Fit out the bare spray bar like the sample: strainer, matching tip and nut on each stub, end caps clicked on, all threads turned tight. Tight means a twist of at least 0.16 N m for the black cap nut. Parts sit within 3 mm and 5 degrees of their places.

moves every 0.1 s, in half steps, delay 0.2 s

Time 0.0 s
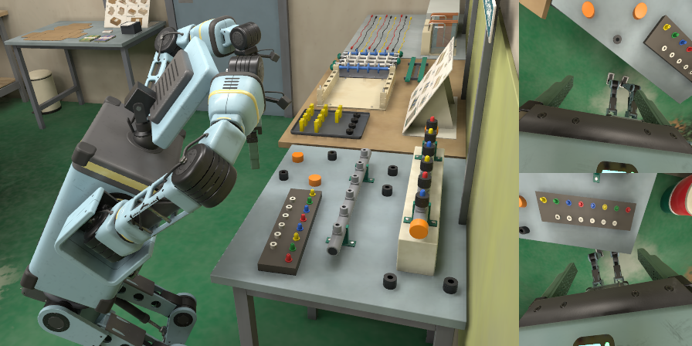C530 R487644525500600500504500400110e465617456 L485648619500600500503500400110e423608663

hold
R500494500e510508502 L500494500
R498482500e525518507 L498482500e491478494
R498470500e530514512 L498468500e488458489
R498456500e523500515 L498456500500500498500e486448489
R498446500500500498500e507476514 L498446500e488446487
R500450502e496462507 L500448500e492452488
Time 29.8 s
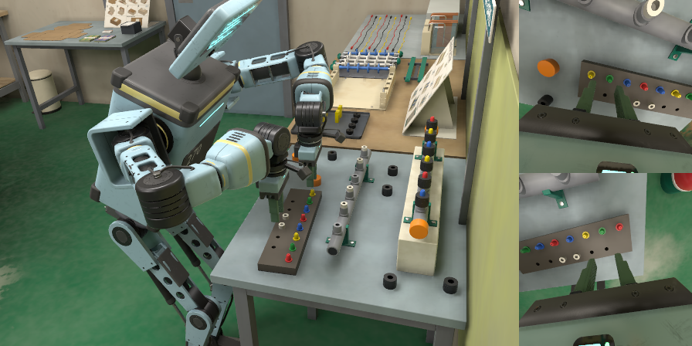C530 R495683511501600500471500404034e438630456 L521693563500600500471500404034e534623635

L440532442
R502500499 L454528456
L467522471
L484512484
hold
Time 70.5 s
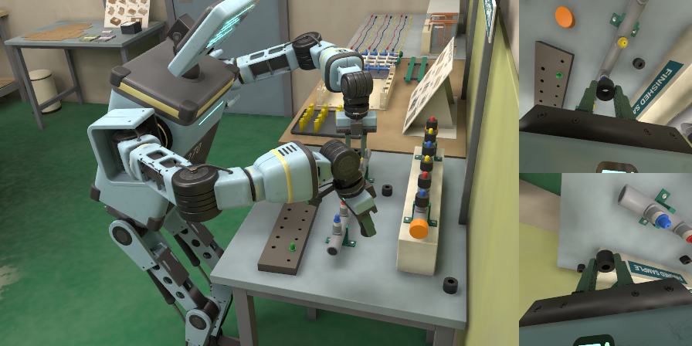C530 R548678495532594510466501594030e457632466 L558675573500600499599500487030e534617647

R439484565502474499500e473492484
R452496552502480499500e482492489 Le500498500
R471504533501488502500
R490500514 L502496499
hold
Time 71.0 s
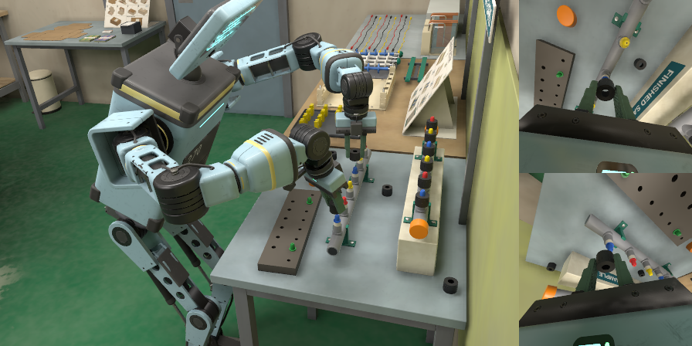C530 R534674510530594517446501584030e451629462 L558675573500600499599500487030e534616647

hold
hold
R510516509 L500520494
R516534516 L499540490
R514544510 L500546494
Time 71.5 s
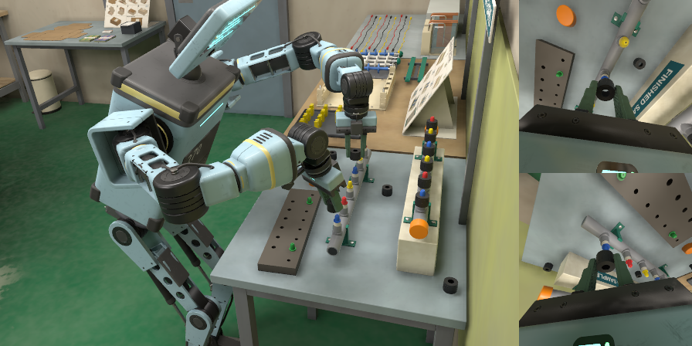C530 R535676511529594518446501584030e453630463 L558677573500600499599500487030e534617646

R508542504 L499538498
R500534500 L499532498
R498526501 L499526498
R500520500 L500520500
R500518500 L500516500
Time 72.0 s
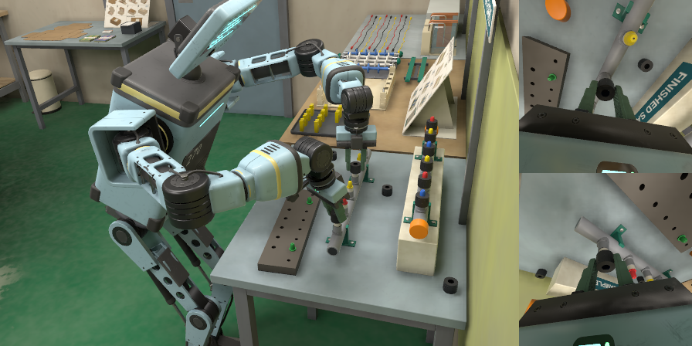C530 R537686513529594518446501584030e454635464 L558687572500600499599500487030e535623645

R500514500 L500512500
R500510500 L500510500
hold
L500504500
hold
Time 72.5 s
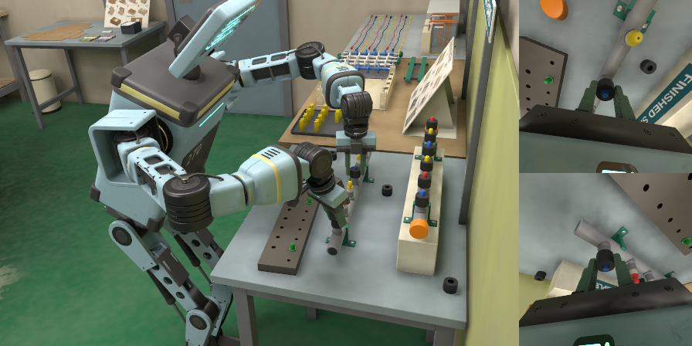C530 R537688512530594518446501584029e454636464 L558690572500600499599500487030e536624645

hold
R502500499500500500500
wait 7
R500500500500500500510
R500500500500500500509
hold
hold
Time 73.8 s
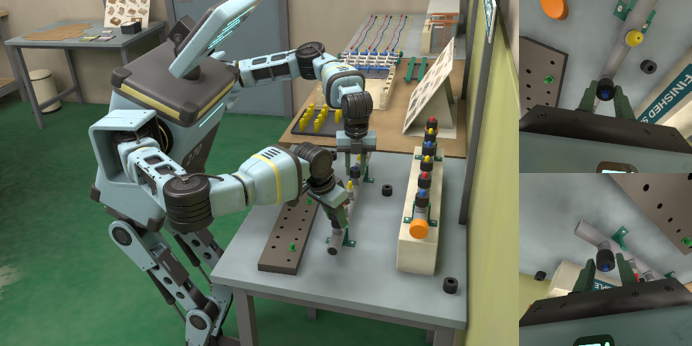C530 R537688513530594518446501584038e454636463 L558690572499600499599501487030e536624645

R500502500499496503500
R498506501494484508500
R496508501488464515500
R496506501484436516500
R498502501484412514500
R500500500480398511500
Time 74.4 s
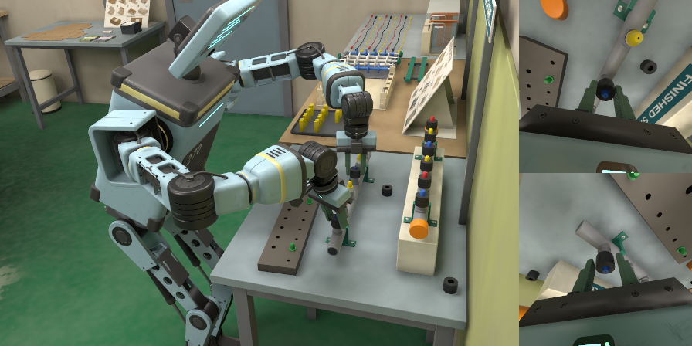C530 R536690513519597517430501572038e460635467 L558690572499600499599501487030e536624645

R500498500477390508500
R500498500475388502500e530484528
R499500498477386499500
R499500498484388497500
R500500500495388497500
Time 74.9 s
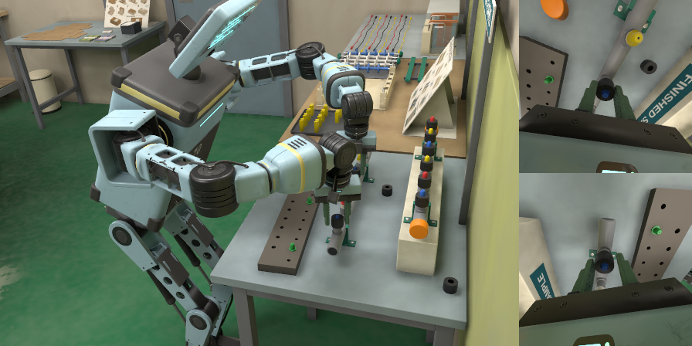C530 R536689513500600504402501480038e469633474 L558690572499600499599501487030e536624645

R500500500500386500500
R502500499499386503500
R502502499498386501500e500498500
R500502500500388500500
R500500500500414500500
